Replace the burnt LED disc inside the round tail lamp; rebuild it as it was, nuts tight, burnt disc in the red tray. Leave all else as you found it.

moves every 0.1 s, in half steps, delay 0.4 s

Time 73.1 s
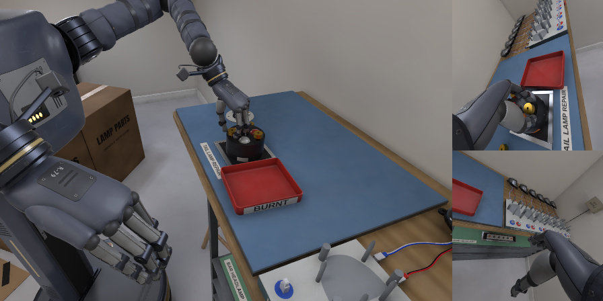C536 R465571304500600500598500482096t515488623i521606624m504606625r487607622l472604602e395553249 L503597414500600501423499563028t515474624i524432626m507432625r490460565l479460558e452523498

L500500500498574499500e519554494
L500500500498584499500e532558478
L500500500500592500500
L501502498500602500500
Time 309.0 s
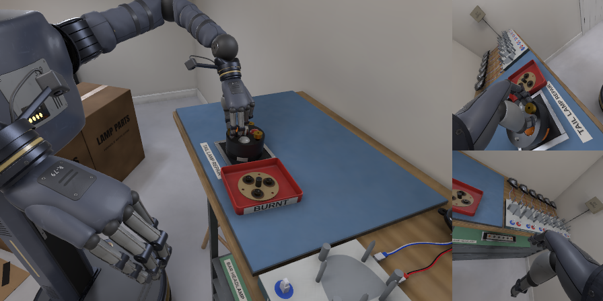C536 R465571304500600500598500482096t515488623i521606624m504606625r487607622l472604602e395553249 L503597414500600501460499592027t515474624i523432625m507432625r490460566l478461559e452531500

L502498501500416500500
L503500499500406500500
L502500496501396498500
L502500496503392499500e567484415
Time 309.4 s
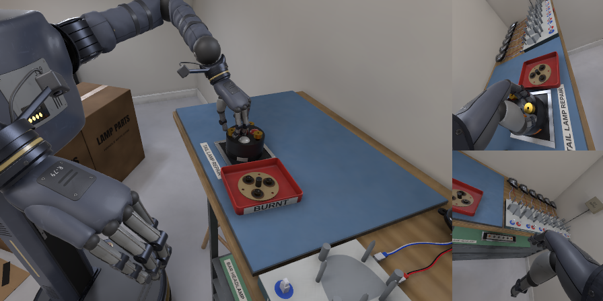C536 R465571304500600500598500482096t515488623i521606624m504606625r487607622l472604602e395553249 L503597414499600500421499561027t515474624i523432625m507432625r490460566l478461559e451531502

L502500501502390501500e563482404
L503502504501388503500
L501502503501390503500m499499501e548500408
L500502500501390503500e536480408
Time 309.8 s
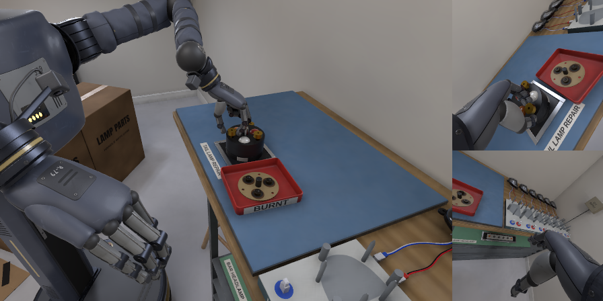C536 R465571304500600500598500482096t515488623i521606624m504606625r487607622l472604602e395553249 L503596414500600499400500495027t515474624i523432625m507433625r490460566l478461559e460531493

L499500497502390501500e524454406
L499498497502390501500e514450413
L500498500502394501500
L502500501502418501500e508500463
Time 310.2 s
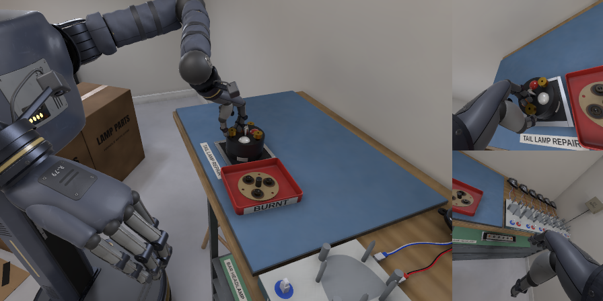C536 R465571304500600500598500482096t515488623i521606624m504606625r487607622l472604602e395554249 L503597414500600499435499424028t515474624i523432625m506432625r490460566l478461559e471529474

L500504500499442502500e495454450
L502500501498464499500e482424443
L500494500498482499500
L498496499500496500500
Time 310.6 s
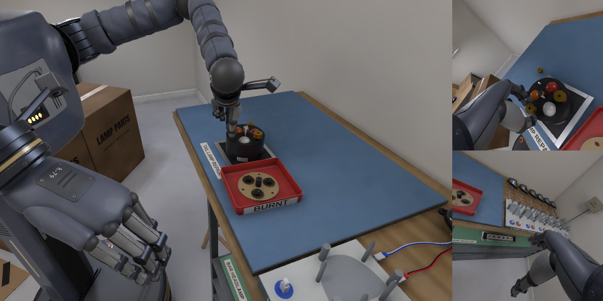C536 R465571304500600500598500482096t515488623i521606624m504606625r487607622l472604602e395553249 L503597414500600500507500400028t515474624i523432625m506432626r490460566l478461559e475522457

L501500503
hold
hold
hold
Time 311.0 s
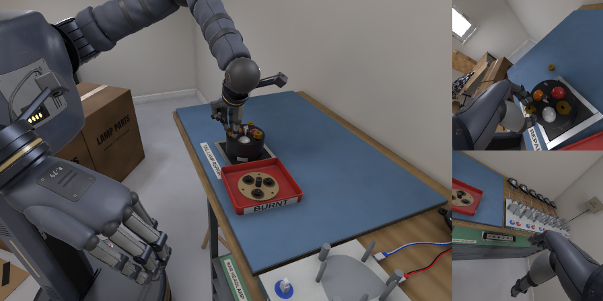C536 R464571304500600500598500482096t515488623i521606624m504606625r487607622l472604602e395553249 L503596414500600500530500405028t515474624i523432625m506432626r490460566l478461559e473513449

L497500496
hold
hold
hold
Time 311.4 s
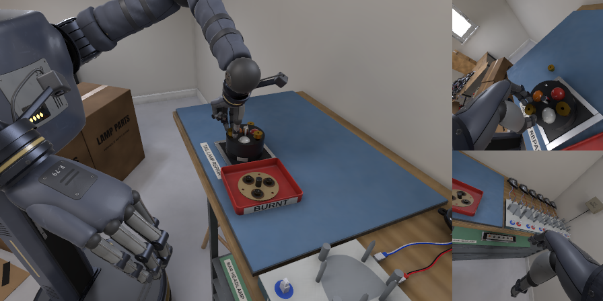C536 R465571304500600500598500482096t515488623i521606624m504606625r487607622l472604602e395553249 L503597414500600500529500404028t515474624i523432625m506432626r490460566l478461559e473513449

hold
Lt500496500i500503500m500505499
L500500500500502500500i500504500
Lt500496500i500504500m501505500
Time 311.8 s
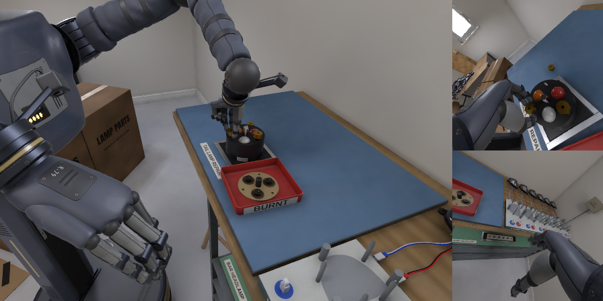C536 R465571304500600500598500482096t515488623i521606624m504606625r487607622l472604602e395553249 L503597414500600500529500404028t515474624i523432625m506432626r490460566l478461559e474513448

L500500500500502500500t499500500i500499500m501500500
Lt500490498i500504499m500504499r500500498l501500499
L500500500500504500500t502481493i499509497m499508496r500500497l501500497
L500500500500518500500t501486495i499507498m499506497r500500497
L499500502500536500500t501486495i499507498m500507497r500500497l501500497e493486505
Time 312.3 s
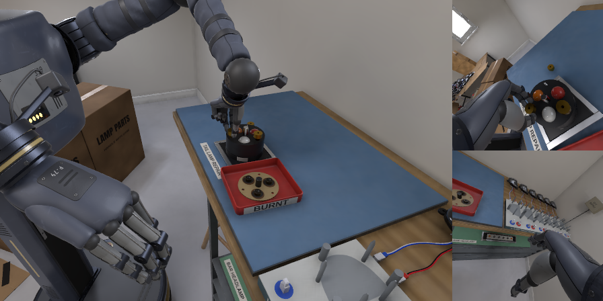C536 R465571304500600500598500482096t515488623i521606624m504606625r487607622l472604602e395553249 L503597414500600500528500404020t515471624i523435625m506436625r490460566l478461559e474513448

L499498502500566500500t501485495i499508498r500500497
L499500502500594500500t500484495i499509498m500508498r500500497l500500498
L501500503500606500500t498481494i499510497m500508497r500500497l500500498e489504569
L501500503500608500500t497478492i498512496m500508496l500500498e489520587
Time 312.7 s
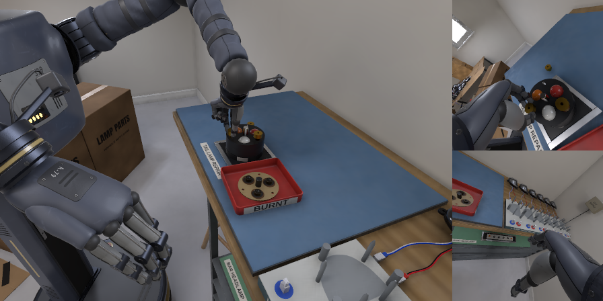C536 R465571304500600500598500482096t515488623i521606624m504606625r487607622l472604602e395553249 L503597414500600500519500402016t516468623i523436625m506438624r490460563l479461557e473512449

L502500501498610499500t495477491i498513496m500509496r500499497l500499498e482530599
L502498501498610499500t493479492i498512496m500507497l500499498
L503498499498610499500t492480492e462534608
L501500498501610498500t489482493i499512496m501506497r499499499l500499499
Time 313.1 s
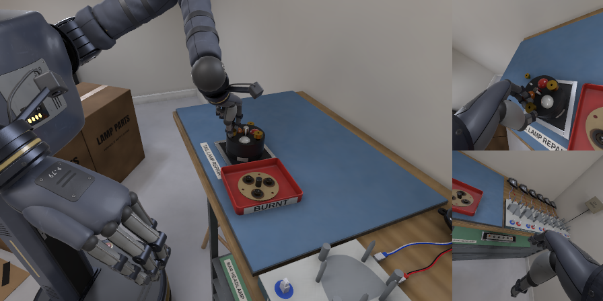C536 R465571304500600500598500482096t515488623i521606624m504606625r487607622l472604602e395554249 L503597414499600500453500412015t521467624i524436625m505440624r490460560l479461554e471510456

L500500500501610498500t487484494i499510497m501506497
L499498502498610499500t485486495i499507498m502506498r500499499l500499499
L500498500498598499500r500498499
L499500497498584499500t488487495m501504498
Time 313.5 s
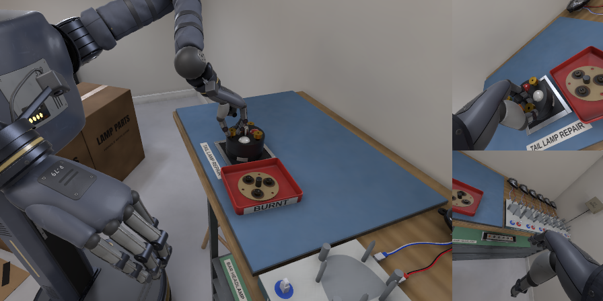C536 R465571304500600500598500482096t515488623i521606624m504606625r487607622l472604602e395554249 L503597414499600500404499473012t524466623i523437625m505440624r490459557l479460552e465516478

L498500495500576500500t489488496i499509498m501502499e477500522
L497500494500570500500t499493497i499507498m501498500
L497500494500566500500t505496500i499507499m500498502e497520510
L497500496499564502500t506497500m500501500e502544513
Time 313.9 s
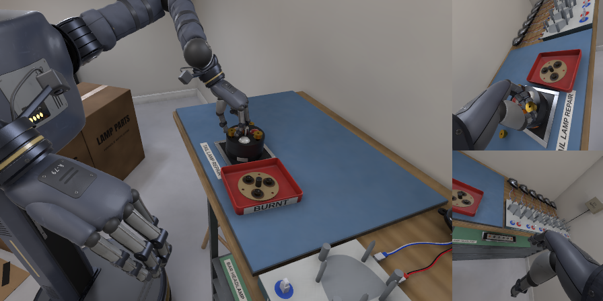C536 R465571305500600500598500482096t515488623i521606624m504606625r487607622l472604602e395554249 L503597415500600500411500545013t514466623i524434625m506442624r490457556l478458551e454523496

L496502498499566502500t505495499i500508498e509560509
L496502498499574502500t503496499i500506498m500501500e519568499
L495502497501578503500t503498500i500505499m500498501e527568487
L494502499501588503500t502499500i500505499m500496501r500501501l501500502
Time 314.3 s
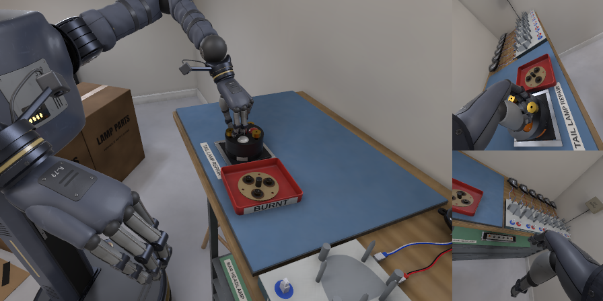C536 R465571304500600500598500482096t515488623i521606624m504606625r487607622l472604602e395554249 L503597414501600501443500582012t510466623i523436626m506441624r490457556l478458551e451525500

L494502499501602503500t503500500i500504499m500497501r500501503l501501503
L494502499501610503500r500501504l501501503
L494502499501612503500t502499500i499504499r500501504l500501503
L491502500502614501500t501498500i499506499e559506413
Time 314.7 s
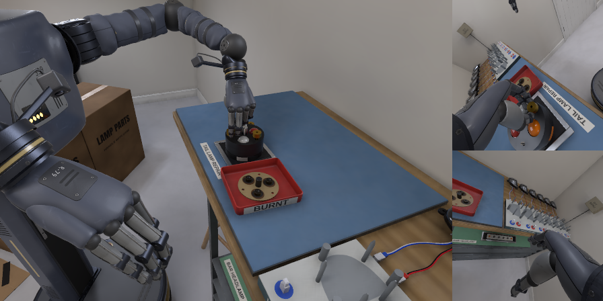C536 R465571304500600500598500482096t515488623i521606624m504606625r487607622l472604602e395553249 L504597414501600500494500600014t512467624i524435626m506442624r490457556l478458551e454538500

L493502501502612501500t500494499i499507498m500503499e555488407
L497500501502610501500r500499498l500500499
L497502501502610501500i499505499m500501500l500499498e534488416
Re504504502 L496502503502598501500t499496499i499505499m501498501
